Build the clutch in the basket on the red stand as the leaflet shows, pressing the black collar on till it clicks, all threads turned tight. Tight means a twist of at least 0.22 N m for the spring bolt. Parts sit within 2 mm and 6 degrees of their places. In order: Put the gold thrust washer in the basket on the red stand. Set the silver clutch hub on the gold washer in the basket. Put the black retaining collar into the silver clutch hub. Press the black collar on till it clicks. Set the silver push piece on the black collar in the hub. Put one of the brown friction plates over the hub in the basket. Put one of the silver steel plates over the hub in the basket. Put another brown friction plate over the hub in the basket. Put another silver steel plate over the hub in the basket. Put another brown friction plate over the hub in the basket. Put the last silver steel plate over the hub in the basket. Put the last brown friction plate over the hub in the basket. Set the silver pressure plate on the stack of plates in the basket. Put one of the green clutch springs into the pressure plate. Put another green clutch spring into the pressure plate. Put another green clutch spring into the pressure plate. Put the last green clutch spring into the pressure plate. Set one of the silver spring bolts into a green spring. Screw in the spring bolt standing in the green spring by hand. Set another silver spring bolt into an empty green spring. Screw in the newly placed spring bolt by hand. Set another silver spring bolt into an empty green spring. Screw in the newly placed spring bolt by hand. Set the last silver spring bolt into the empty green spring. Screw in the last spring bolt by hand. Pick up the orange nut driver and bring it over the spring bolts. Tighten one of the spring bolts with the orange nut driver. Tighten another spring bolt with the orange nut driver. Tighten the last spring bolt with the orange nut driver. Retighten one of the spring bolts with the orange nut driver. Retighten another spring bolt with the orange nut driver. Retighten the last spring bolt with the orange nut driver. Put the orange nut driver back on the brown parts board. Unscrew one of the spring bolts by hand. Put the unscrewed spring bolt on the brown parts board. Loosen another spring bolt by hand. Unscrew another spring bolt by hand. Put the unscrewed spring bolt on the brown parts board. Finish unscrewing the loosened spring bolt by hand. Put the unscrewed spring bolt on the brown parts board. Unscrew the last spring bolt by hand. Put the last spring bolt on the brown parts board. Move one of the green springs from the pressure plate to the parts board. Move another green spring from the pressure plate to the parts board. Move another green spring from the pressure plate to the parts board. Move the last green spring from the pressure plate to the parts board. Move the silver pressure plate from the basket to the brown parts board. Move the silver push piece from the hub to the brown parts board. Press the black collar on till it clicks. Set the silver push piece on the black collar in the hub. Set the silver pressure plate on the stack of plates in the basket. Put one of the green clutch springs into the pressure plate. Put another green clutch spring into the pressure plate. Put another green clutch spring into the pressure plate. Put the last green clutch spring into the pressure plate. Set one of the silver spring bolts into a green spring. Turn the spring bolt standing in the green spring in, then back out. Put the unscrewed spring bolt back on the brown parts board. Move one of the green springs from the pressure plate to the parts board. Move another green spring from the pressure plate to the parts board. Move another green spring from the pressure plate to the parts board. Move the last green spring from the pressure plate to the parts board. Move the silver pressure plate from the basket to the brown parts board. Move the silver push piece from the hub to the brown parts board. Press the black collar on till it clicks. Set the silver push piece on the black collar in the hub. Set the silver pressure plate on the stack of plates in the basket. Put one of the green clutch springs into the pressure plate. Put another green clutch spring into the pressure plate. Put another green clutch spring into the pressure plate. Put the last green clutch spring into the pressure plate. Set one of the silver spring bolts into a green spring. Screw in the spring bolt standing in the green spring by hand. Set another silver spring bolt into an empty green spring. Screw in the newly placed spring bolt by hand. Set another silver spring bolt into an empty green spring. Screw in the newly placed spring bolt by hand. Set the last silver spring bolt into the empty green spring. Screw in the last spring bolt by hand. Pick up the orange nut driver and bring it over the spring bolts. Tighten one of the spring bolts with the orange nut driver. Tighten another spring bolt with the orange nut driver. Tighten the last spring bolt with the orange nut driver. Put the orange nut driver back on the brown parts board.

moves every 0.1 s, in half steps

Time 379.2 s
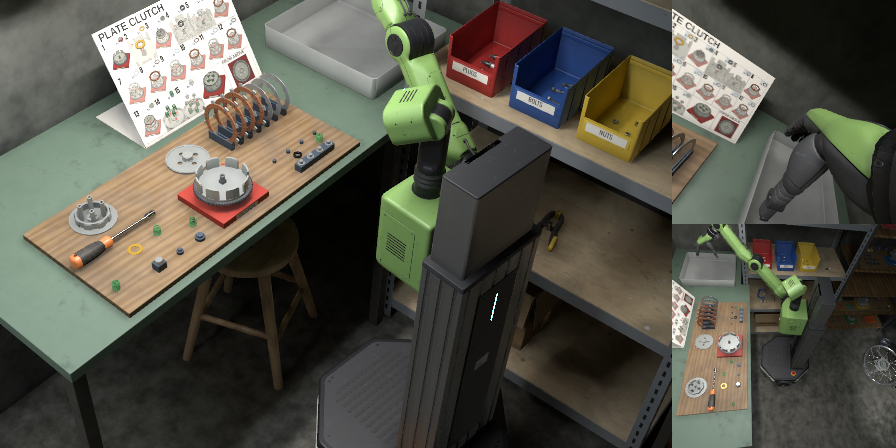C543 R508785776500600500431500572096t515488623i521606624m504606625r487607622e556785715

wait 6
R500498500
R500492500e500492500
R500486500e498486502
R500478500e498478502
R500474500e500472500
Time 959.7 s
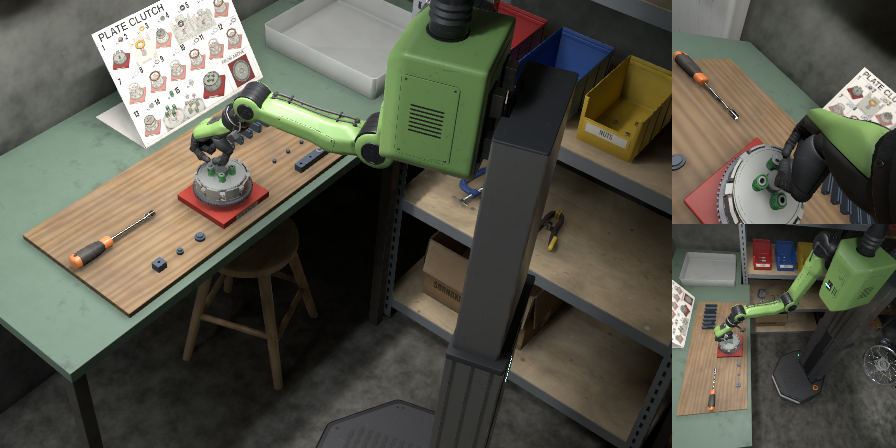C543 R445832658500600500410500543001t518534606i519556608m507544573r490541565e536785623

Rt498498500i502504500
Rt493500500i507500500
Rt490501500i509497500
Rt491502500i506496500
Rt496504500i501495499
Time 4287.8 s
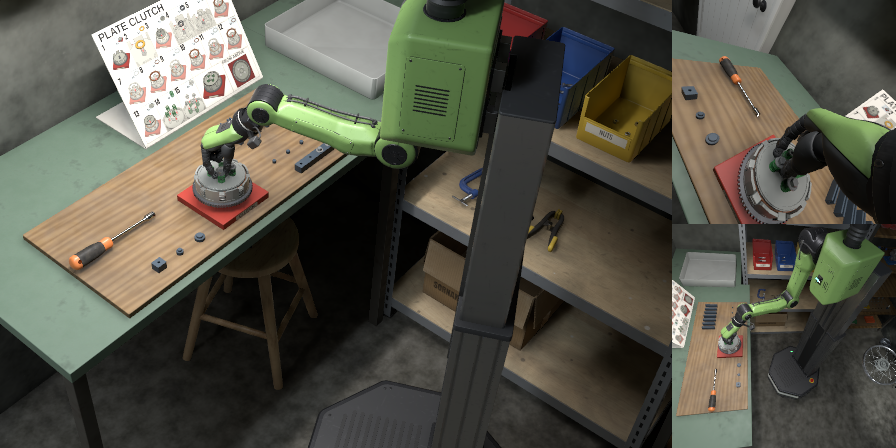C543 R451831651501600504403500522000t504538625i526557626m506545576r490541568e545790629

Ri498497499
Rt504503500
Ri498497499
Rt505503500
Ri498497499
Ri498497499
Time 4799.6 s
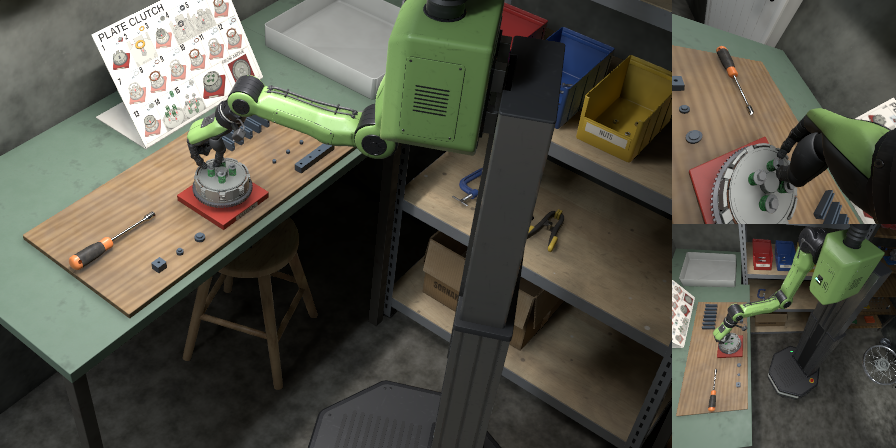C543 R444831656508599509402506517003t511534624i518559626m506545576r490541568e535788634

Rt501494501i500505500
Rt500494501i501505500
Rt497497500i504502500
Rt493501500i508498500
Rt490505500i509495500
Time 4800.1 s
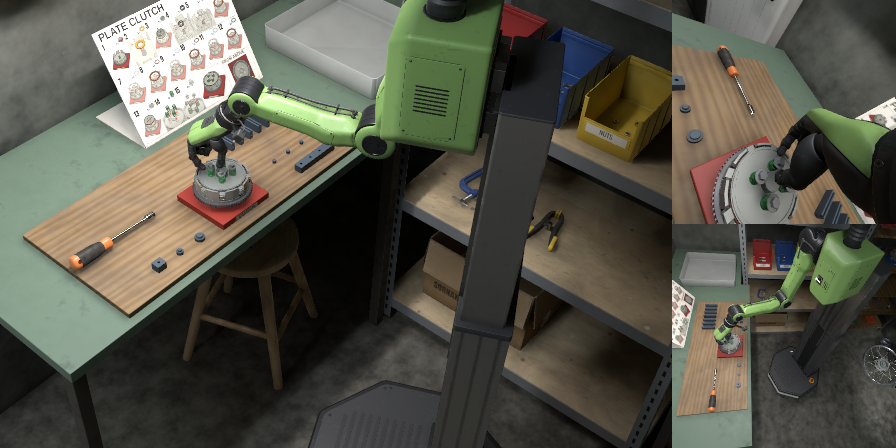C543 R444831656508599509402506517011t509528624i523563626m506545576r490541568e535788633

Rt492506500i508494500
Rt497506500i502494500
Rt502507499i498494499
Rt504508499i495493499
Rt505505500
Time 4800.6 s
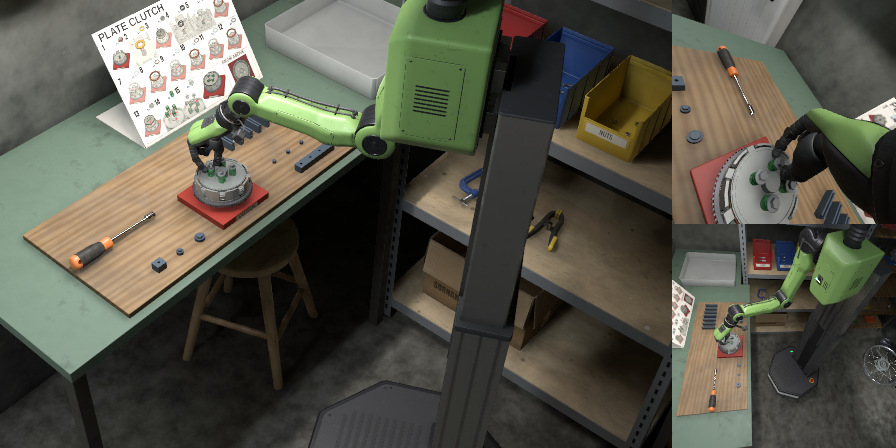C543 R444831656508599509402506517000t504536624i527555626m506545576r490541568e535788633

Rt504503500i497496499
hold
Ri497497499
Rt504502500
Rt505502500
Ri497497498
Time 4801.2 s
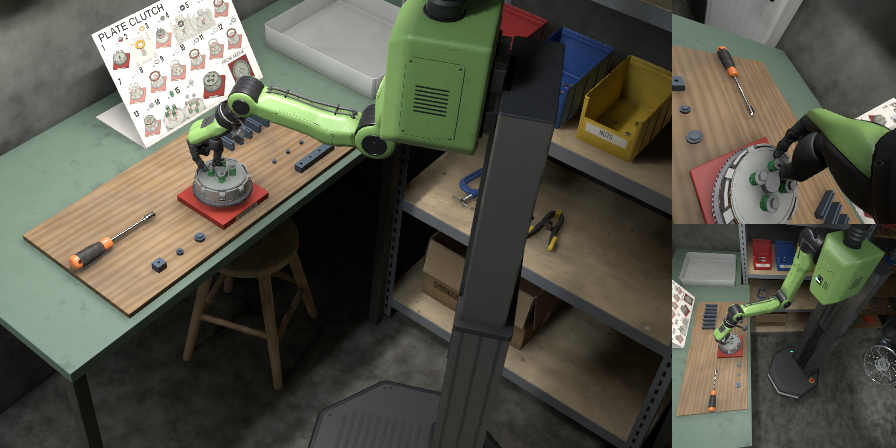C543 R444831656508599509402506517000t506536625i525556626m506545576r490541568e535788633

Rt505502499
hold
Rt501498500i500500499
Rt499496500i502502500
Rt498495500i503503500
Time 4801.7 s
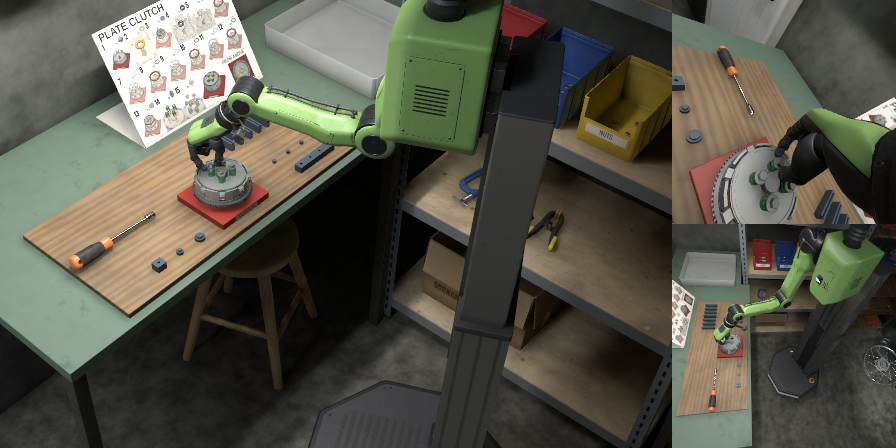C543 R444831656508599509402506517004t506533624i524559626m506545576r490541568e535788633

Rt497497500i503502500
Rt496500500i503500500
Rt496502500i503498500
Rt496503500i503497500
Rt498504500i501496500
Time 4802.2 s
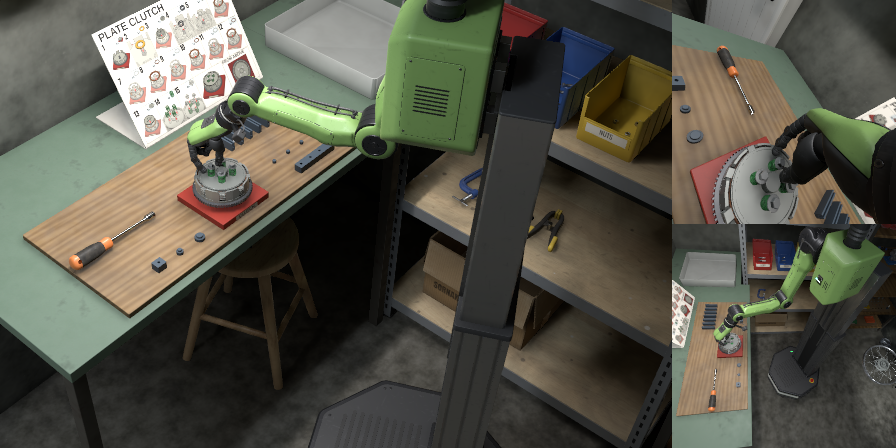C543 R444831656508599509402506517004t503532625i529558626m506545576r490541568e535788633

Rt500505499i498495499
Rt503507499i496494499
Rt505506499i496494499
Rt505503500i497496499
hold
hold
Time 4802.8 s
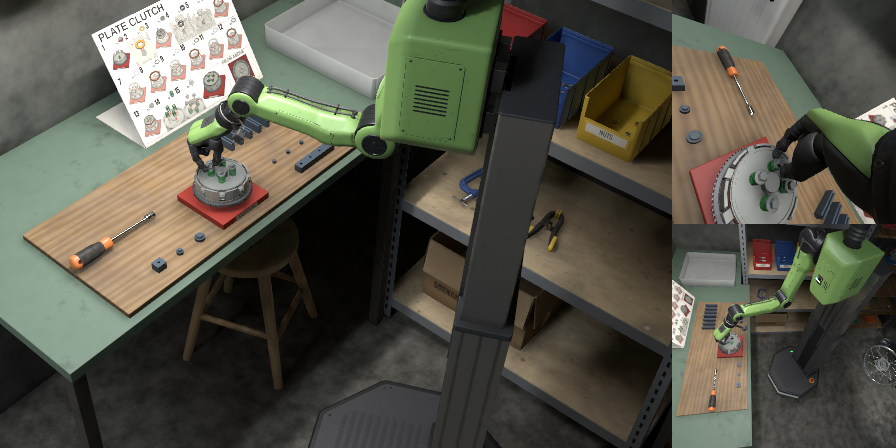C543 R444831656508599509402506517000t505537624i526555626m506545576r490541568e535788633

Rt504502500
hold
Ri498496499
Rt504502500
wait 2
Rt499497500i501501499
Rt497495500i503503499
hold
Rt497498500
Rt497500500i501500500
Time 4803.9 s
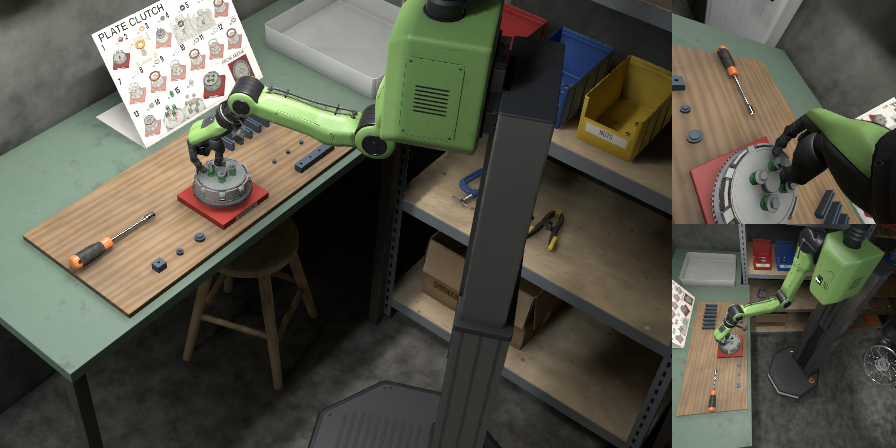C543 R444831656508599509402506517003t503533625i529558625m506545576r490541568e535788633

Ri502499500
Rt498501500i501498500
Rt500503500i499497500
Rt503505499i496495499
Rt504506499i495494499
